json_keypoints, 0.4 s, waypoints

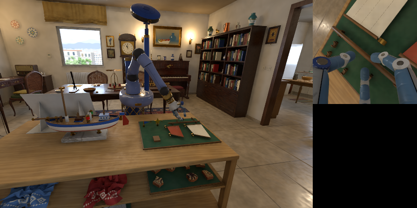R 488 353 66, 18 54 -82, 11 -84 -53, 31, tips 0 -29 147, 18 11 147, -19 11 146. Base. Camera 1471 -47 507, -93 19 -31, 19 98 2
{"arm": {"points": [466.7, 288.3, 164.5, 485.2, 374.8, 79.5, 490.9, 331.7, 52.3], "thumb": [0.0, -28.6, 146.7], "index": [18.2, 10.5, 146.9], "middle": [-18.6, 10.6, 146.5]}, "base": [0.0, 0.0, 0.000]}

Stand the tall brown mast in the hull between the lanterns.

{"arm": {"points": [468.2, 311.5, 133.6, 487.2, 397.5, 48.2, 493.0, 354.1, 21.2], "thumb": [0.0, -28.8, 146.6], "index": [18.6, 10.5, 147.0], "middle": [-18.4, 10.6, 146.5]}, "base": [0.0, 0.1, 0.000]}
